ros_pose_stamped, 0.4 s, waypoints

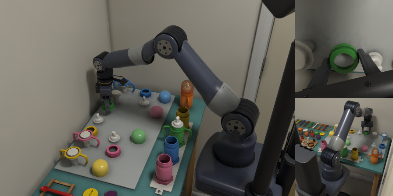R 644 -24 54, 1 1 -100, -49 87 0, 57. Base. Camera -20 899 883, 37 -73 -58, -90 -44 -1
pose: {position: {x: 0.6444, y: -0.0241, z: 0.0540}, orientation: {x: -0.251, y: 0.968, z: 0.002, w: 0.004}}
gripper: {position: 0.0569}
base: {forward: 0.0000, left: 0.0000, turn_left: 0.000}

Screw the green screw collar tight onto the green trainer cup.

pose: {position: {x: 0.5123, y: -0.0053, z: 0.1086}, orientation: {x: -0.428, y: 0.904, z: 0.003, w: 0.001}}
gripper: {position: 0.0537}
base: {forward: 0.0000, left: 0.0002, turn_left: 0.000}
